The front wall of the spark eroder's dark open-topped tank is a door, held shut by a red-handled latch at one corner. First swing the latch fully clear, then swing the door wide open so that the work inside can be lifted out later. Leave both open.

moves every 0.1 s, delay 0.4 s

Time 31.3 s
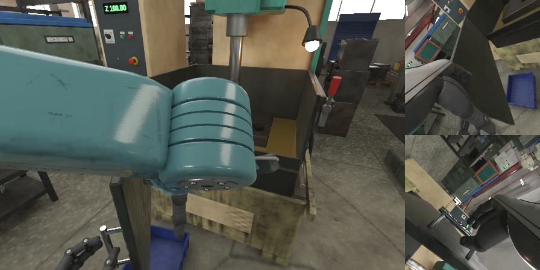C527 R451591308536490593407500537029t515525625i521569626m504569625e520600283 L483559311486599509551515415096t515512623i521394624m504394625e434502264 E478527

R497509482505496501500e499501496 L488500497e491494494
R496507490504497501500e497498501 L479500496500499500500e484493491
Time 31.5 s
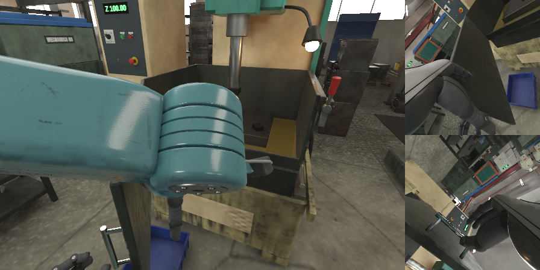C527 R450592301536490593407500536029t515525625i521569626m504569625e519603276 L482560311486599509551515415096t515512623i521394624m504394625e432503265 E478527

R498503496502499500500 L471500493501498501500
L460501491502497501500
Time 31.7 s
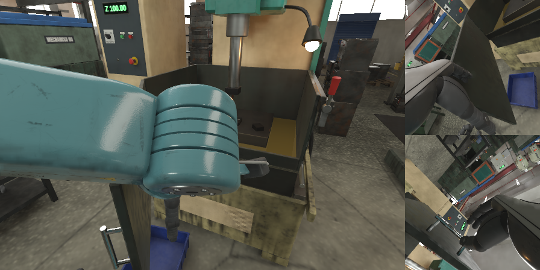C527 R450594294534487593406498534029t515525625i521569626m504569625e520606270 L481560310486599509551515415096t515512623i521394624m504394625e431503264 E478527

L451502490503497501500
L446502491503496501500
